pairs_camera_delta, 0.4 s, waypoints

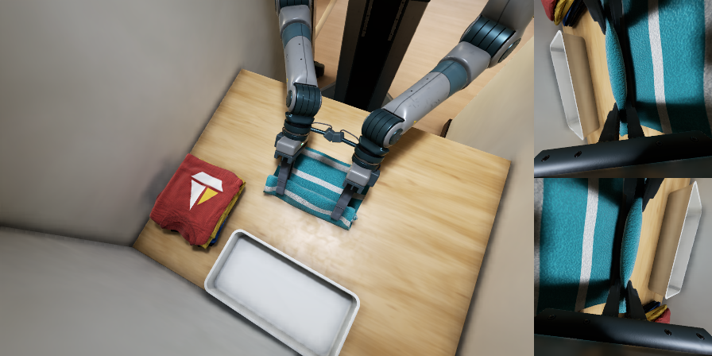R 43 29 814, -18 83 53, -42 42 -80, 12. L 192 95 771, -25 80 55, 42 -42 80, 13. Camera 812, -12 -32 -94

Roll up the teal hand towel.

R: position x=+3 y=-4 z=+4 rotation rx=-5.3 ry=-2.4 rz=+1.5 grip=-5 | L: position x=+3 y=-4 z=+4 rotation rx=-5.3 ry=-2.4 rz=+1.5 grip=-6
